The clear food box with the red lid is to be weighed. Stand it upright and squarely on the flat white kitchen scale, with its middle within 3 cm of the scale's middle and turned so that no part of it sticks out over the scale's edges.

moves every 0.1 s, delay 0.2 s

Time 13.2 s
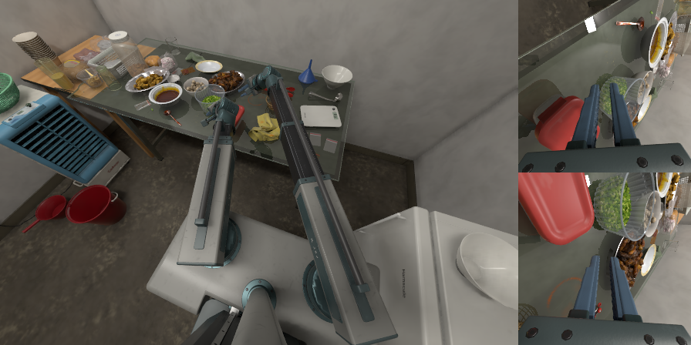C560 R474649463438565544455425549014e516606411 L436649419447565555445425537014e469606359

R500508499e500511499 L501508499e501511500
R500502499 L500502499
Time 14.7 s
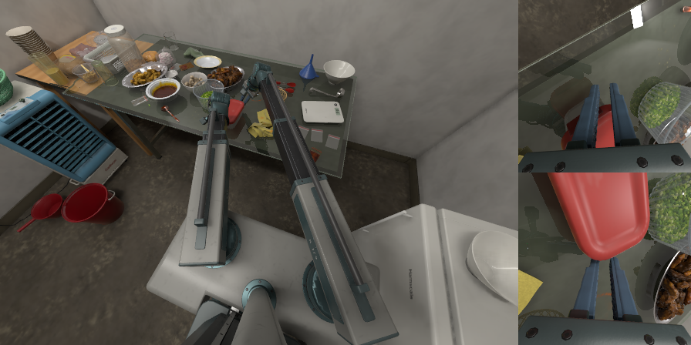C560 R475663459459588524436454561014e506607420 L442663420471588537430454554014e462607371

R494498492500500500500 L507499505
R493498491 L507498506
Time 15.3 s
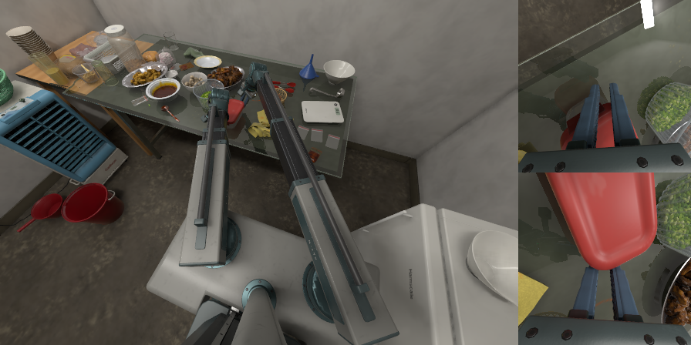C560 R474664458463590521434459563015e503608421 L444665421474591533428459556014e462608375

R492490491e493491494 L506489507e502491505
R492480491e494483494 L506480507e503483504
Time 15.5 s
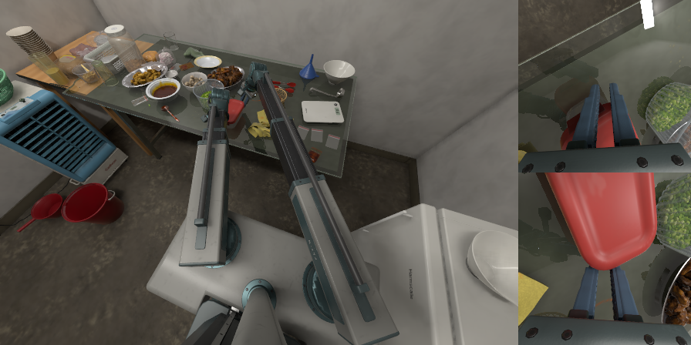C560 R474664458463590521435459563015e503608421 L444665421474591533428459556014e462608375

R492473490e495478493 L506472506e503478502
R492470490e496477493 L506469507e504477502
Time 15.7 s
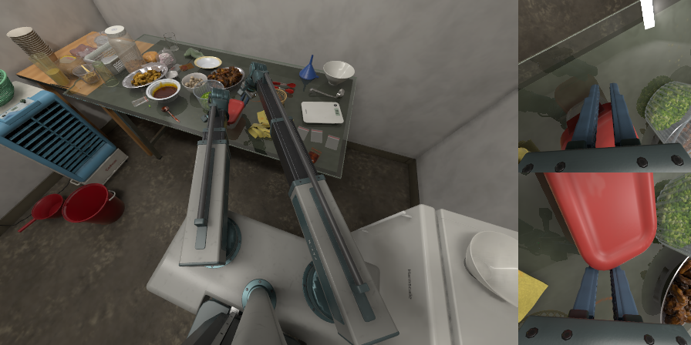C560 R474665458463591520435459563015e503608420 L444665421474591532428459556015e462608375

R492471491e496477493 L505471507e503477503
R492476491e493478495 L505475507e501478505
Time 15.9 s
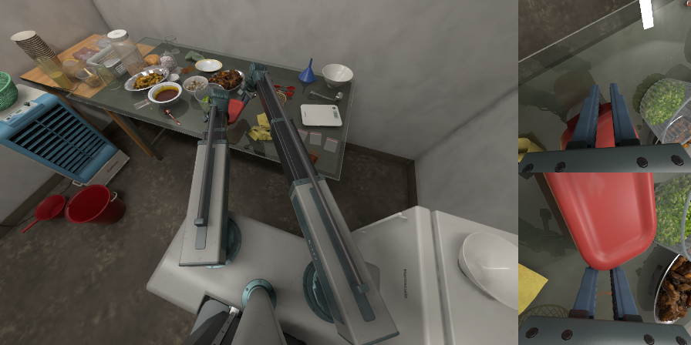C560 R474664458462590521435458563015e503609420 L444665421473591533428459556015e462609375

R492484491e492485495 L505483507e501485506
hold
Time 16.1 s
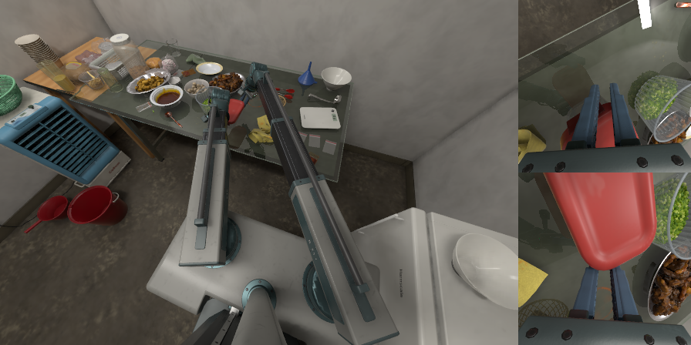C560 R474664458462590521435458563015e504609420 L444665421473591533428459556015e462609375

hold
hold
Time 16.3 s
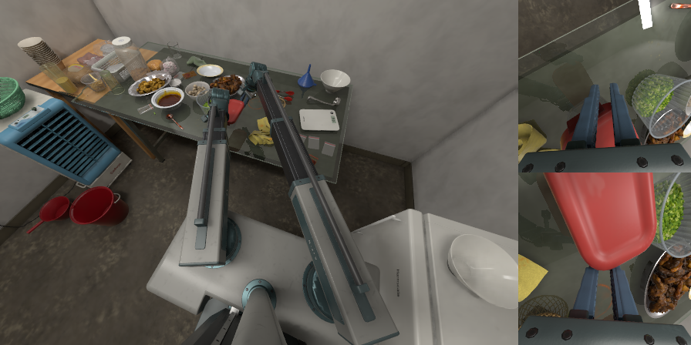C560 R474665458463591520435459563015e503608421 L444665421474591532428459556015e462608375

hold
R500497490500500500500 L511497508502502499500
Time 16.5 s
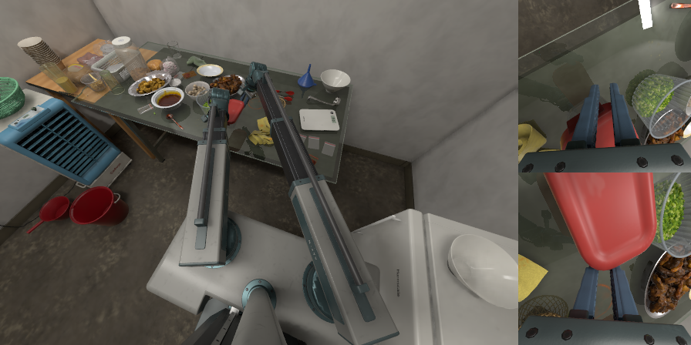C560 R474665458463591520435459563015e503607420 L444665421474591532428459556015e462607375

R509497490500502500500 L517497510502505499500
R520497490500505500500 L526496513502507499500
R528498490500507500500 L532497515503509499500
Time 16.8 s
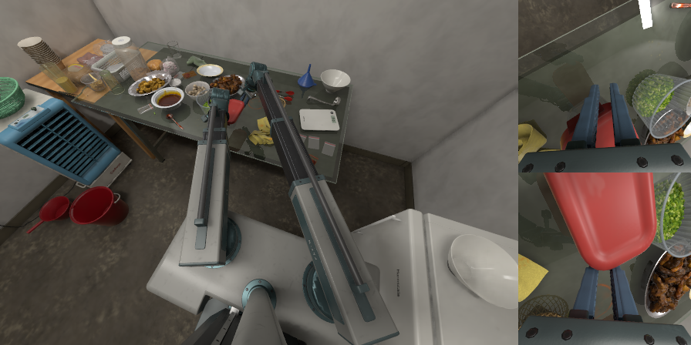C560 R475665458463591521435459564015e504607420 L445665421474591532428459557015e463607375

R538498490500510501500 L541497517503511499500
R544498490500511501500 L547497519502513499500
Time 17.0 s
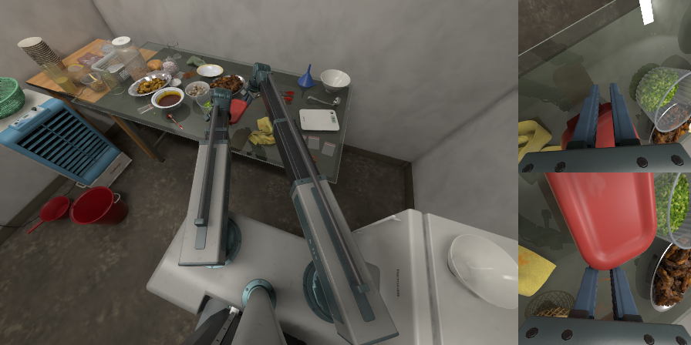C560 R481665458464591522438459567015e508607419 L448665422475591533431460560015e465607376

R549497489500512500500 L551497520502514498500
R550498489500513500500 L553497520502515498500
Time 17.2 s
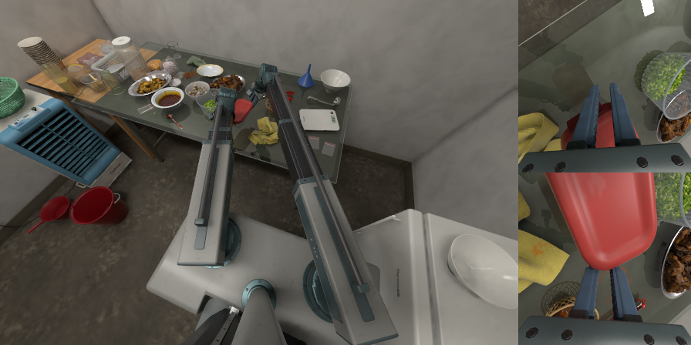C560 R490665457466591525443459571015e515607417 L455665424478591535436459565015e469607377

R549498489500513500500 L554497520502515498500
R548498489500513500500 L555497520502514498500
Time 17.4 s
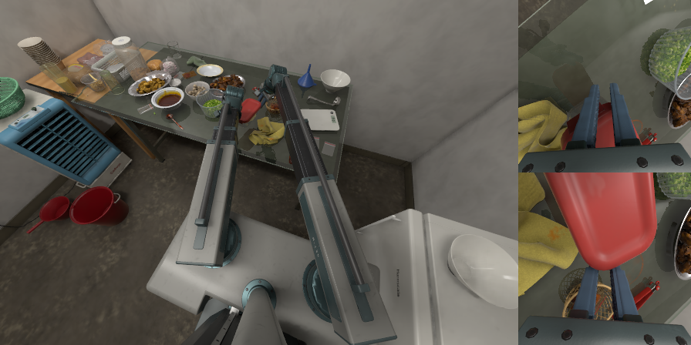C560 R502665457468591528450459576015e524607414 L464665427481591537443459571015e474607379

R547498489500513500500 L556497520502514498500
R546498489500513501500 L557497520502515498500
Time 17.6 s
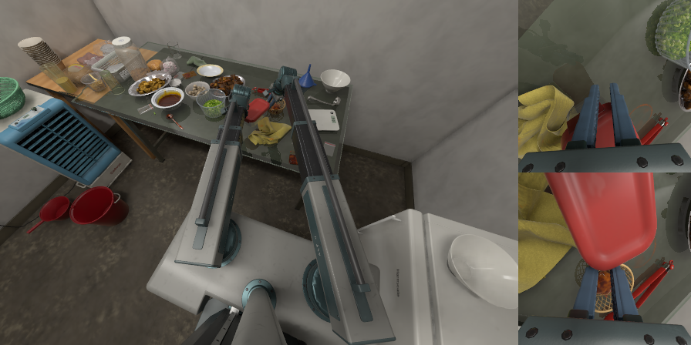C560 R514665456472591531459459581015e533607411 L473665431485591539451460577015e480607381

R545498489500513501500 L557497520502515497500
R544498490500513500500 L558497519502515497500
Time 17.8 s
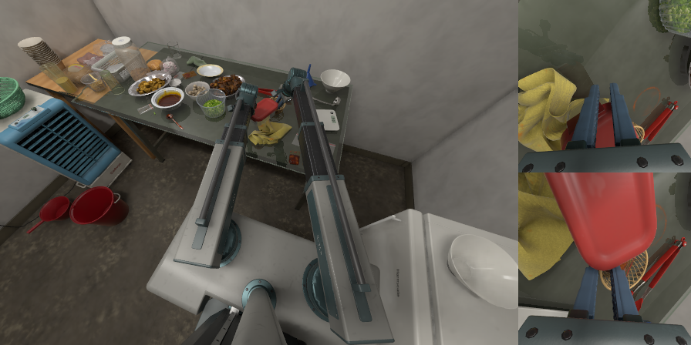C560 R526665455475591534467459585015e542607408 L483665434489591540459460582015e486607384

R543498490500513500500 L559497518502514497500
R543498491500512500500 L560496518502514498500
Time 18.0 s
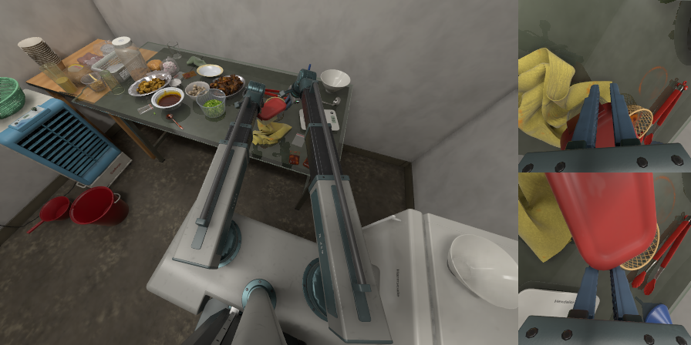C560 R538665453478591536477459588015e550607405 L493665437494591541468460586015e492607387

R543498491500513500500 L562496518502515498500
R542498491500513500500 L562497517501515497500
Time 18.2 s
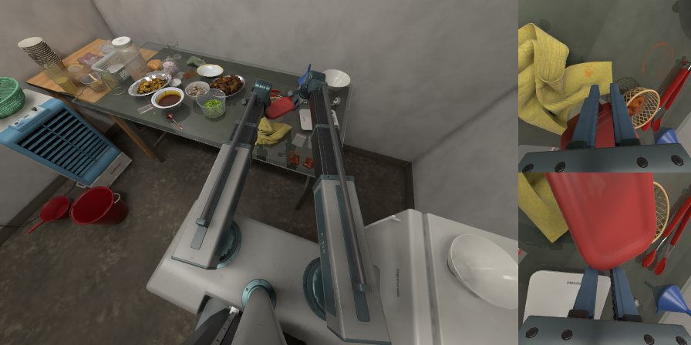C560 R549665452483591539486459590015e558607403 L503665441498591541476460588015e498607390

R540498491500513500500 L562497517501515497500
R540498492500513500500 L563497515501514497500
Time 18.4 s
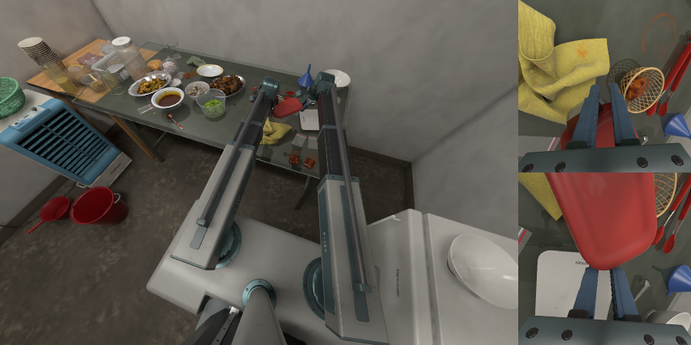C560 R561665451487591540495459591015e566607401 L513665444502591541486459590015e505607394

R540498493500513500500 L565497515501514497500
R539498494500512500500 L565497515501515497500
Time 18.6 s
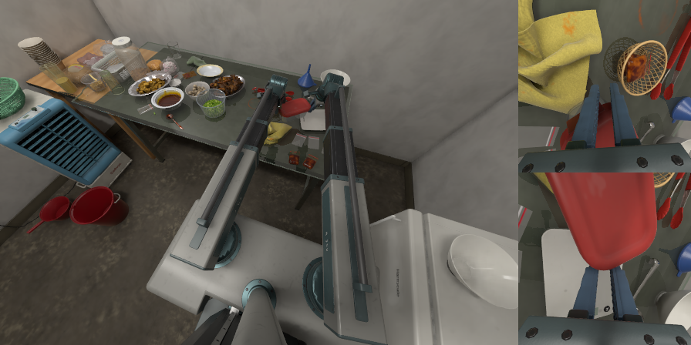C560 R572665449491591541505459591015e573607399 L524665448506591541496460591015e512607398

R538498495500512500500 L566497514501515497500
R536498495500512500500 L565497512501514497500
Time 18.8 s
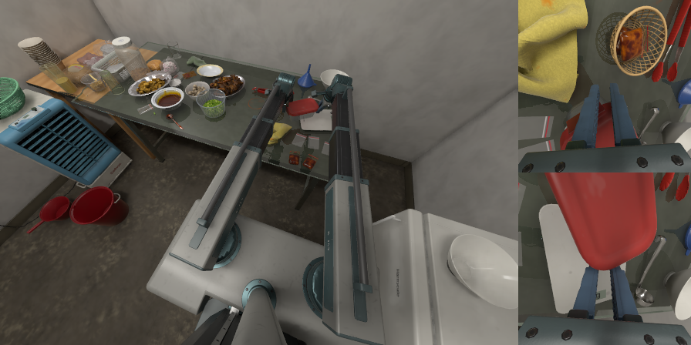C560 R583665448495591542514459590015e580607397 L535665451510591540504460591015e519607403

R530497495500511500500 L559496510500513497500
R522497497500509500500 L551496507500511497500
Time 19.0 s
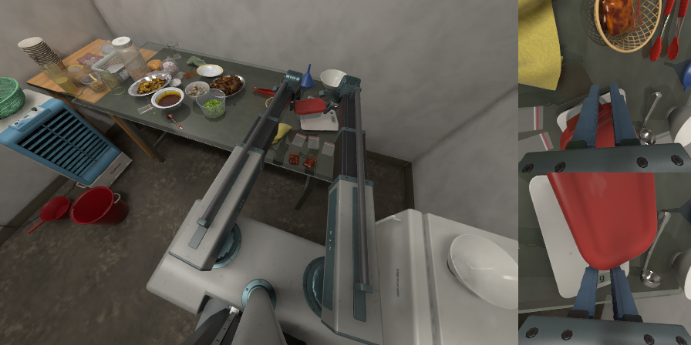C560 R593665447499591542523459588015e587607396 L546665455515591538514460590015e527607407

R513498499501506500500 L541496503500508497500
R506498501501504500500 L533497500500505497500
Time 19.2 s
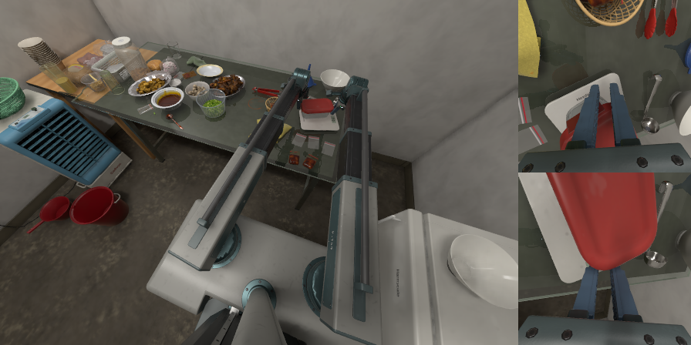C560 R602665445503591542531459586015e592608395 L556665458518591537522460589015e534608412

R498498502 L523497497500503497500
R492497503500500500500
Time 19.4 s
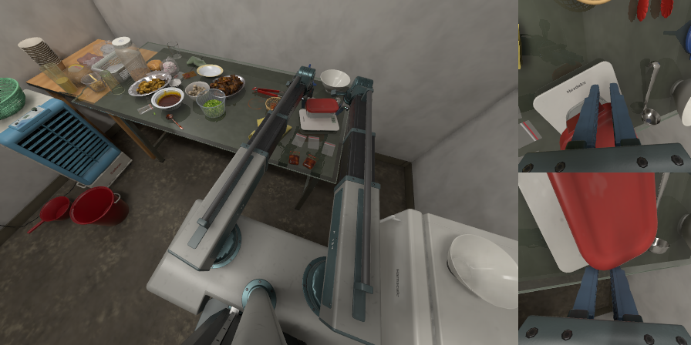C560 R608665444506591542536459584015e596607394 L562665460520591536528460587015e538607415

R488497503 L512496495
hold
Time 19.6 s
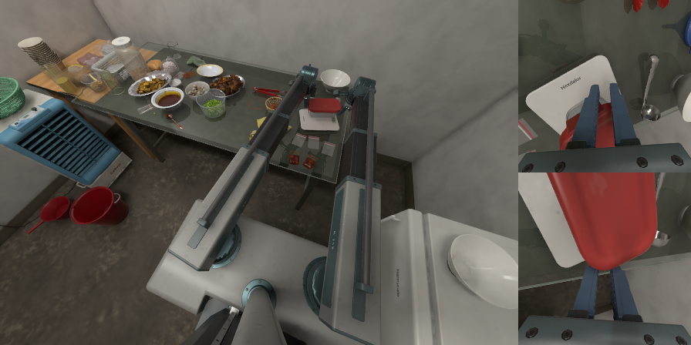C560 R611665444507591542538459583015e597607394 L565665461521591535529459587015e540607415

R488498503 L512497495
R488503503e493505504 L512502495e507505498
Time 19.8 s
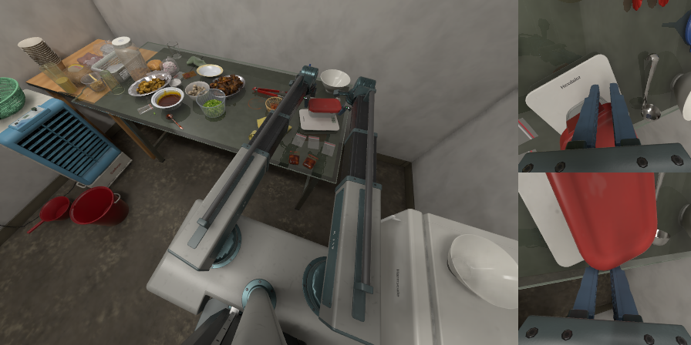C560 R611665444507591542538459583015e597607394 L565665461522591536529459586015e541607415

R488511503e493514504 L512510495e507514498
R488519504e493520505 L512518495e507520499
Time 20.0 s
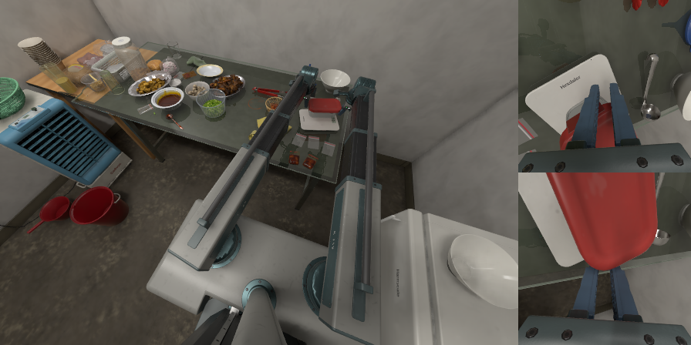C560 R611665444507591542538459583015e597607394 L565665461522591535529459586015e540607416

R488521504e493522505 L512520495e507522499
R487519503e492521504 L512518495e506521498
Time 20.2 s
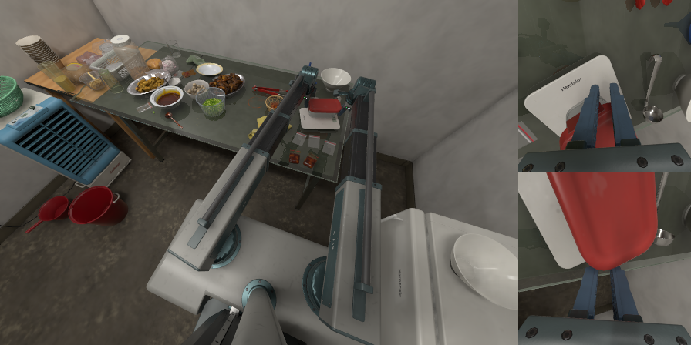C560 R611665444507591542538459583015e597606394 L565665461522591535529459586015e541606416

R487511503e492514503 L511510495e506514498
hold
